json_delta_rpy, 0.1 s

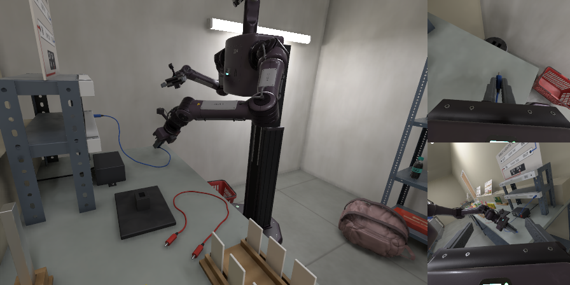R 375 -247 305, 40 91 -7, 86 -40 -32, 110. L 510 26 40, 38 -57 -73, -83 -56 1, 11. Base. Camera 651 1008 374, -38 -87 -31, -92 38 4

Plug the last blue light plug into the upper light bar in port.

{"right": {"position": {"x": -0.4, "y": 0.1, "z": 0.1}}, "left": {"position": {"x": 6.6, "y": -1.1, "z": 22.0}, "rotation": {"roll": 0.0, "pitch": 0.0, "yaw": 3.7}, "grip": 0.00}}
